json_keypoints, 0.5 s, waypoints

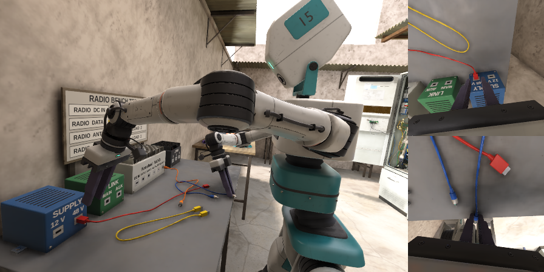R 291 -110 17, -41 11 -91, -26 -97 0, 13. L 641 320 122, 38 -1 -92, 1 100 -1, 31. Base. Camera 230 774 397, 22 -96 -14, -97 -24 8
{"right": {"points": [340.4, -123.1, 125.9, 295.6, -93.7, 17.2, 287.0, -125.9, 17.2]}, "left": {"points": [595.9, 321.5, 233.3, 641.7, 345.2, 122.0, 641.2, 294.5, 122.6]}, "base": [0.0, 0.0, 0.000]}

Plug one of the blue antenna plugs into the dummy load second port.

{"right": {"points": [343.2, -133.0, 164.2, 302.1, -111.0, 53.1, 294.6, -129.6, 54.0]}, "left": {"points": [595.9, 321.6, 233.1, 641.7, 345.4, 121.8, 641.2, 294.6, 122.4]}, "base": [0.1, 0.0, 0.000]}
